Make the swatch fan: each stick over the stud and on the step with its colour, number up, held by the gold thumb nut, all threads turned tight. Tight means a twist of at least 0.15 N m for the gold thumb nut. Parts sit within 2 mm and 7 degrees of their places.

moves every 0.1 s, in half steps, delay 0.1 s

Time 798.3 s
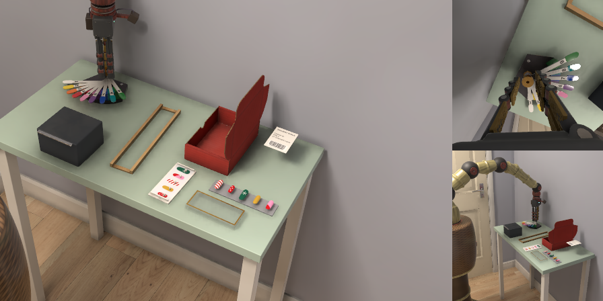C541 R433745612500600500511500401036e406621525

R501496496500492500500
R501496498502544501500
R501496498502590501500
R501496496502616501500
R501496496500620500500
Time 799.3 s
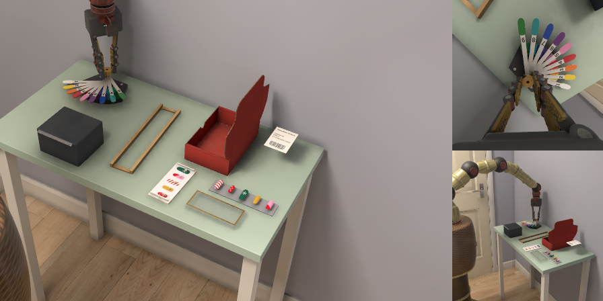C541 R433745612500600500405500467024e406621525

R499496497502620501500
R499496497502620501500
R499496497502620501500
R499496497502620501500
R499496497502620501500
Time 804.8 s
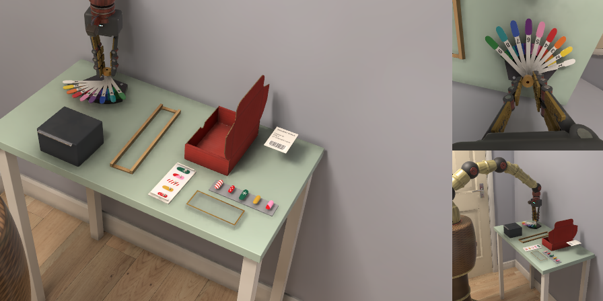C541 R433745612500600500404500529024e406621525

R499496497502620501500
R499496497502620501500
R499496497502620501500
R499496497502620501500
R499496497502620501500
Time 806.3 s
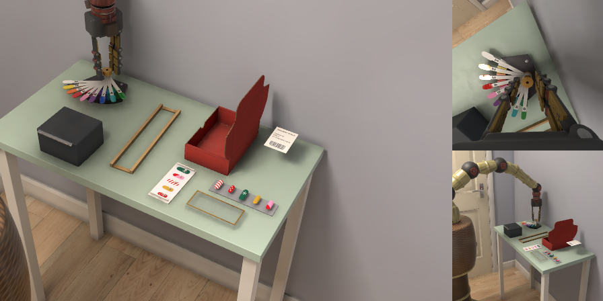C541 R433745612500600500574500567036e406622525

R499494497500380500500
R499496497500380500500
R499496497501382498500
R501496496501382498500
R501496496500380500500
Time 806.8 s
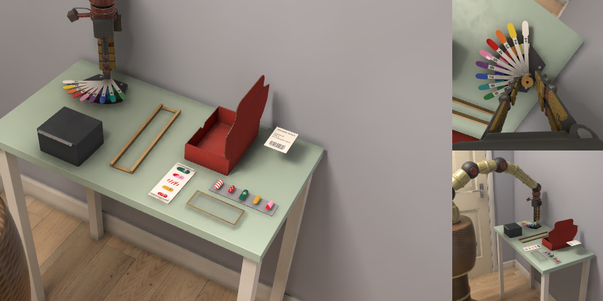C541 R433745612500600500480500598036e406621525

R501496498498380499500
R501496498498380499500
R499496497500380500500
R501496496500382500500
R501496496500382500500
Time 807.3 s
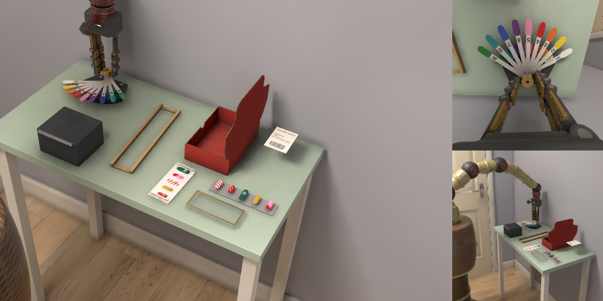C541 R433745612500600500405500531036e406621525

R499494497500380500500
R499496497500380500500
R499496497501380498500
R499496497501382498500
R499494497500382500500
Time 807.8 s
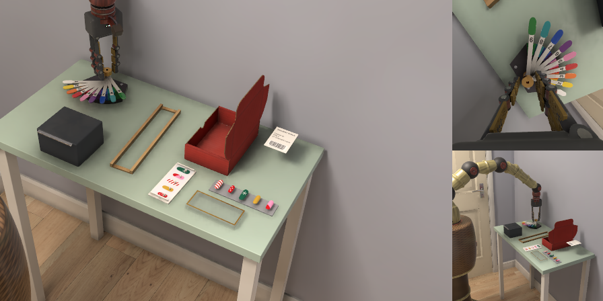C541 R433745612500600500426500433036e406621525

R501496496500380500500
R502498497500384500464
R499496497501404498500
R499496497501430498500
R499494497500462500500
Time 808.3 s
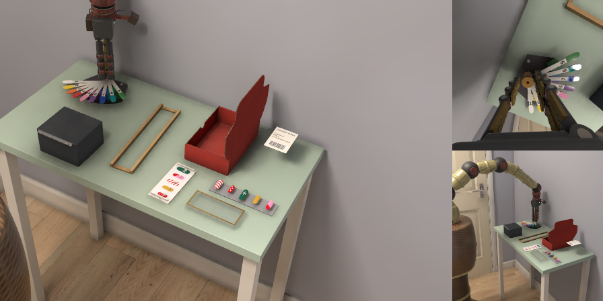C541 R433745612500600500511500401033e406621525

R501496496500486500500
R501496496500498500500
R501496496
hold
hold
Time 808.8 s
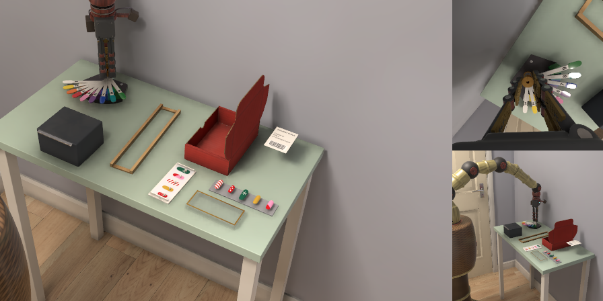C541 R433745612500600500522500402024e406621525

R501496496500546500500
R501496496500594500500
R501496496502618501500
R501496496502620501500
R499496497502618501500
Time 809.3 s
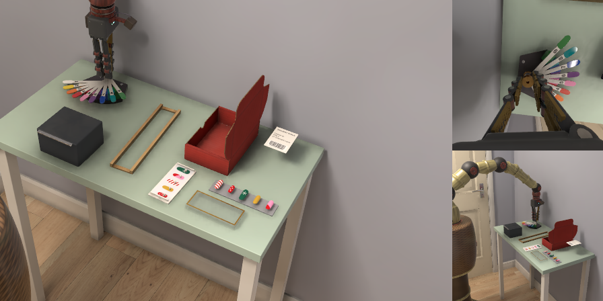C541 R433745612500600500461500408024e406621525

R499496497502620501500
R499496497502620501500
R499496497502620501500
R499496497502618501500
R499496497502618501500
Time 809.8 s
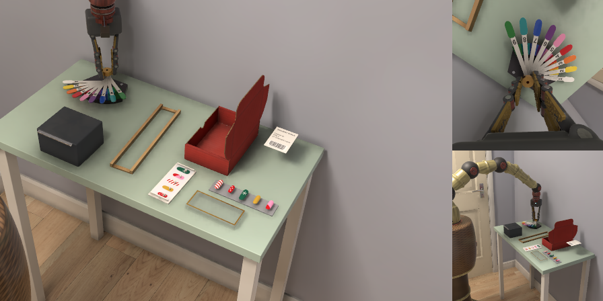C541 R433745612500600500401500488024e406621525

R499494497502620501500
R499494497502620501500
R499494497502620501500
R499494497502620501500
R499494497502620501500
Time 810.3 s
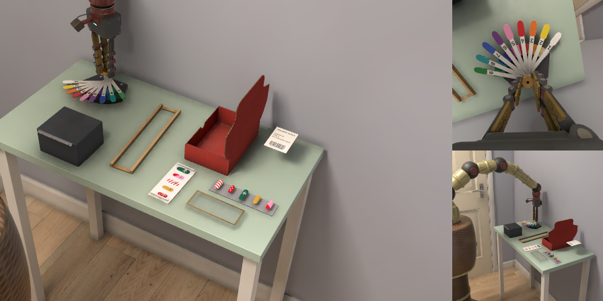C541 R433745612500600499440501580024e406621525

R501494498502620501500
R501494498503620499500
R501494498503614499500
R501494498503588499500
R501496496500478500500
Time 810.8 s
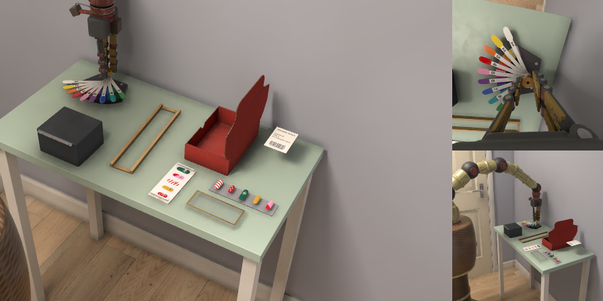C541 R432745612500600499535501594024e406621525

hold
hold
hold
hold
R503496495500528500500
R503496495500556500500
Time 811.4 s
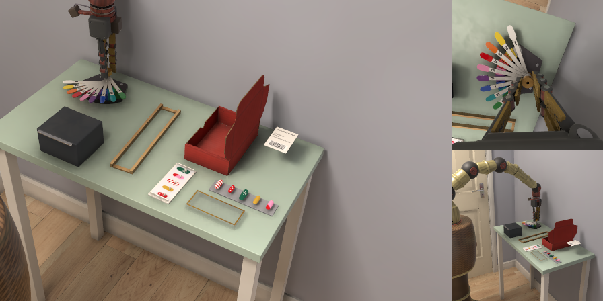C541 R432745612500600500519500598023e406621525

R503496495500566500500
R502496494500558500500
R502496494500536500500
R502496494500516500500
hold
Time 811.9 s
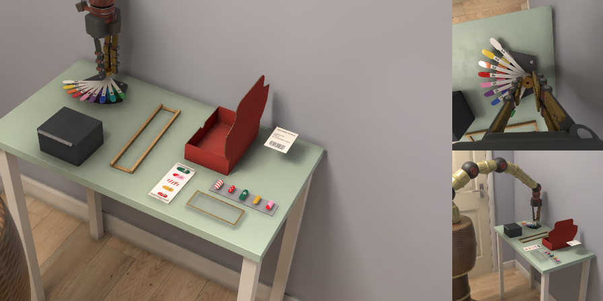C541 R433745613500600500557500582023e406621525

hold
R501496496500500500500
hold
hold
hold
R499496497
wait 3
R501496496500500500516
